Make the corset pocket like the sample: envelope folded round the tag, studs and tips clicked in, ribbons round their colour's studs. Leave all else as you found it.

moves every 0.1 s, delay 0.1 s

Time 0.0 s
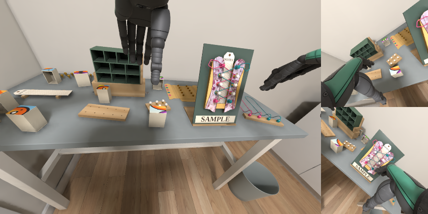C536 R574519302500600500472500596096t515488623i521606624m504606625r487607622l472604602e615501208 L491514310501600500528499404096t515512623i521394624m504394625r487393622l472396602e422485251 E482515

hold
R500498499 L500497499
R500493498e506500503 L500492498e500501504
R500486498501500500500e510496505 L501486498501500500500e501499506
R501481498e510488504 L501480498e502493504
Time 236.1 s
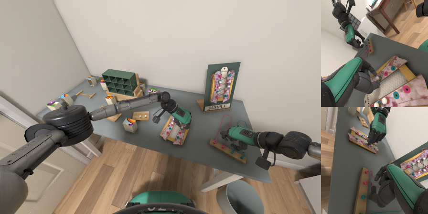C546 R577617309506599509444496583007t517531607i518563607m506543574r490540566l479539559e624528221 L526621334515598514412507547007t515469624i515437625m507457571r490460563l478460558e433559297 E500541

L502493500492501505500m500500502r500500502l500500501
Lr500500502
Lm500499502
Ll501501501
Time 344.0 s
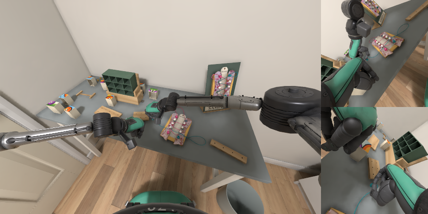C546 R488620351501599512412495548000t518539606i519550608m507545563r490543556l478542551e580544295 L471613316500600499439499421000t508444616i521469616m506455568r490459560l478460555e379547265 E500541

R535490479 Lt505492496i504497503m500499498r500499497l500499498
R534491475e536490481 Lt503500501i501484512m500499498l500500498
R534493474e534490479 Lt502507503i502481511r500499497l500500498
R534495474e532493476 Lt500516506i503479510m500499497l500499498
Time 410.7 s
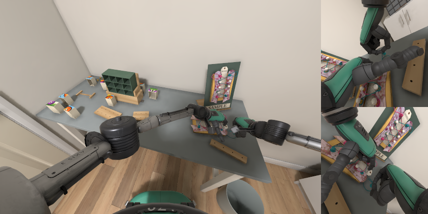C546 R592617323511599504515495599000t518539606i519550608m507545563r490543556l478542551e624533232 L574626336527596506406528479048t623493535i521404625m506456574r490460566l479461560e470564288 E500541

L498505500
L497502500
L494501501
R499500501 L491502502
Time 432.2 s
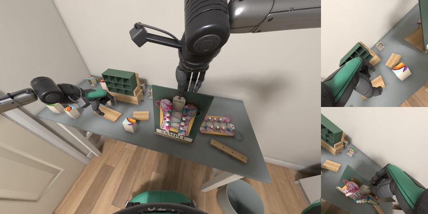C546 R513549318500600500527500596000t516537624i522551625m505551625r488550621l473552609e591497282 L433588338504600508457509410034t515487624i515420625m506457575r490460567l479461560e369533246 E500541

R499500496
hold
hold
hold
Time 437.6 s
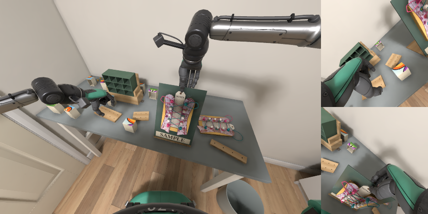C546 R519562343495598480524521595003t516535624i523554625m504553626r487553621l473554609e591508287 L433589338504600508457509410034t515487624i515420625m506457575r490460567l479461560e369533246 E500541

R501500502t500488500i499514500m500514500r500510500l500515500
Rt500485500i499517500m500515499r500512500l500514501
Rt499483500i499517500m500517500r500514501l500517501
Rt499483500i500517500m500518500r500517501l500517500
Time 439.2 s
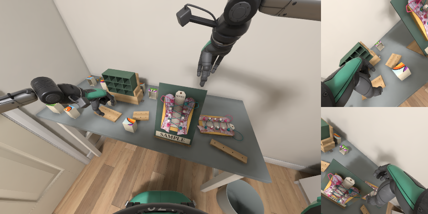C546 R538546334499600493521508597063t515508624i521585625m504586625r487586622l473588609e609507268 L433588338504600508457509410034t515487624i515420625m506457575r490460567l479461560e369533246 E500541

R547502473505498499500
R547509474503499499500
R546514475502499499500
R545519476
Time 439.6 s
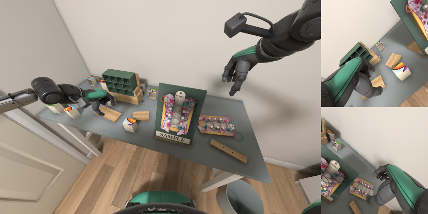C546 R559548323500600500519500598063t515508624i521585625m504586625r487586622l473588609e622520245 L433589338504600508457509410034t515487624i515420625m506457575r490460567l479461560e369533246 E500541

R541520478500500499500
R525514486
R508505495
R500500500
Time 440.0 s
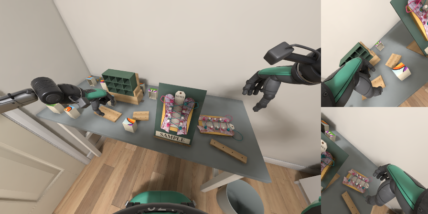C546 R572555316500600501519499598063t515508624i521585625m504586625r487586622l473588609e624529231 L433588338504600508457509410034t515487624i515420625m506457575r490460567l479461560e369533247 E500541

hold
hold
hold
hold
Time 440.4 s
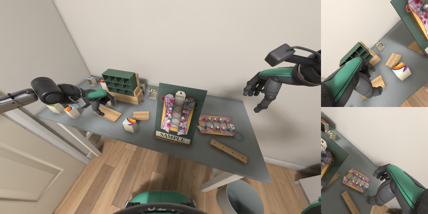C546 R572555316501600501519499598063t515508624i521585625m504586625r487586622l473588609e624529231 L433589338504600508457509410034t515487624i515420625m506457575r490460567l479461560e369533246 E500541

hold
hold
hold
hold
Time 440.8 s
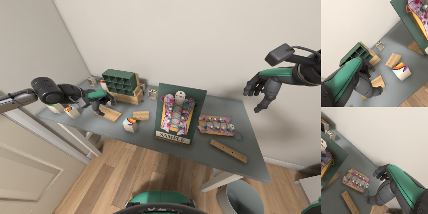C546 R572555316501600501519499598063t515508624i521585625m504586625r487586622l473588609e624529231 L433589338504600508457509410034t515487624i515420625m506457575r490460567l479461560e369533246 E500541

hold
hold
hold
hold
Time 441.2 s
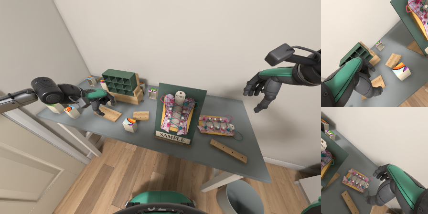C546 R572555316501600501519499598063t515508624i521585625m504586625r487586622l473588609e624529231 L433589338504600508457509410034t515487624i515420625m506457575r490460567l479461560e369533246 E500541

done
